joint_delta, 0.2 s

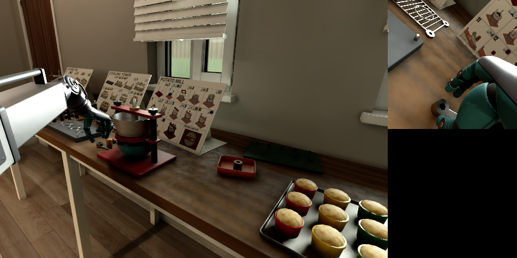R joints -45 95 241 -27 -69 49, 671 523 42, 0 1 -100, 100 0 0, 38, tips 15 21 122, 24 74 123, 6 75 123, -9 31 78, -19 32 70. Torso joints 545. Base. Camera 229 -182 331, 81 49 -30, 53 -85 4

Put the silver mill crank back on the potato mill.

R501486497502518496500t500500500i500501500m500501500r500500499l501501500 B500500500
